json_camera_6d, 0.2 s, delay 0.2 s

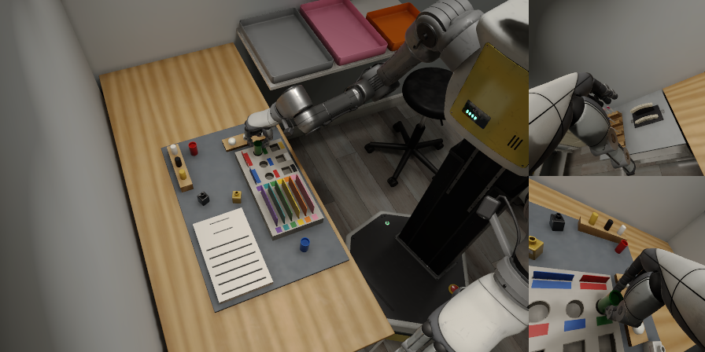R -23 -107 1371, -2 57 82, -98 -16 8, 12, tips 15 30 134, 16 68 135, 7 49 67, -11 46 60. L 232 225 574, 0 57 82, 81 -48 34, 104, tips 9 10 133, 25 -112 135, 7 -113 135, -11 -113 131. Base. Camera 1156, 0 -57 -82
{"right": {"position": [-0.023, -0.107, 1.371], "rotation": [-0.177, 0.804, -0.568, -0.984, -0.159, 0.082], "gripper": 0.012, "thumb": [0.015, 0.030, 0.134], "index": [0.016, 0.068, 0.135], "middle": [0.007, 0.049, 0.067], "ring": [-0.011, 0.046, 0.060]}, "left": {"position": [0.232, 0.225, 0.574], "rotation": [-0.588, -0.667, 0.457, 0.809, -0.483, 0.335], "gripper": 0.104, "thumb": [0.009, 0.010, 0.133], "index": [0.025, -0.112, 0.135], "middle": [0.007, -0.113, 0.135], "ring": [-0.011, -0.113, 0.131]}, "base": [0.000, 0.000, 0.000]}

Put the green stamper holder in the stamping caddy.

{"right": {"position": [-0.023, -0.101, 1.379], "rotation": [-0.177, 0.803, -0.569, -0.984, -0.159, 0.081], "gripper": 0.000, "thumb": [0.016, 0.045, 0.130], "index": [0.019, 0.054, 0.131], "middle": [0.007, 0.049, 0.068], "ring": [-0.011, 0.046, 0.060]}, "left": {"position": [0.232, 0.225, 0.574], "rotation": [-0.588, -0.667, 0.457, 0.809, -0.483, 0.335], "gripper": 0.104, "thumb": [0.009, 0.010, 0.133], "index": [0.025, -0.112, 0.135], "middle": [0.007, -0.113, 0.135], "ring": [-0.011, -0.113, 0.131]}, "base": [0.000, 0.000, 0.000]}
